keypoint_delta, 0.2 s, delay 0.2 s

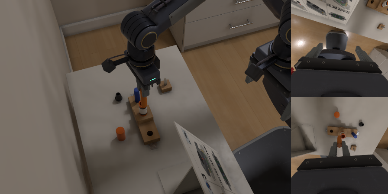R -31 763 567, 0 100 0, -48 0 88, 16. L 255 634 446, 0 100 0, -49 0 87, 110. Camera 951, -3 82 58, 100 3 0

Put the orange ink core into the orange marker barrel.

R495505515496500506502500495 L500500500500500499500500499
